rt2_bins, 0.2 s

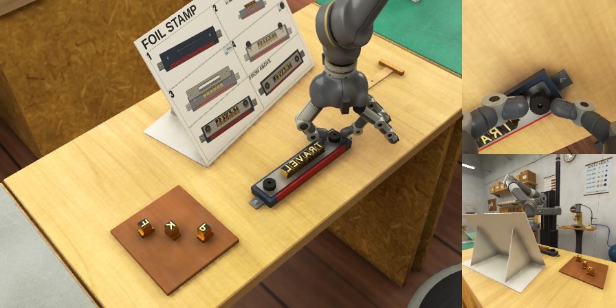R 469 276 31, 0 0 -100, -54 -84 0, 24, tips 0 -24 157, 30 118 162, 0 23 160, -30 118 162. Camera -109 920 882, 58 -38 -72, -61 -79 -7

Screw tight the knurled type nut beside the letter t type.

0 128 128 128 128 128 111 221 128 129 128 128 128 128 128 128 128 128 128 128
